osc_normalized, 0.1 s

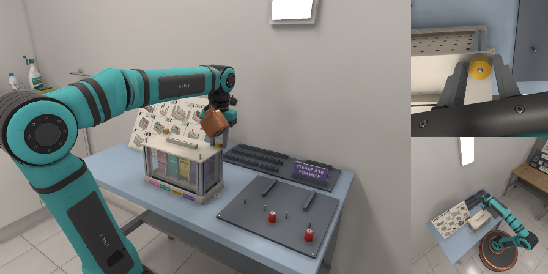R 433 -110 998, 0 1 -100, -2 -100 -1, 34. Base. Camera -402 -427 1377, 85 37 -37, 40 -92 -1

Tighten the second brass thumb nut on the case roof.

[0.000, 0.000, 0.000, 0.000, 0.001, 0.305, 0.38, 0.000, 0.000, 0.000]
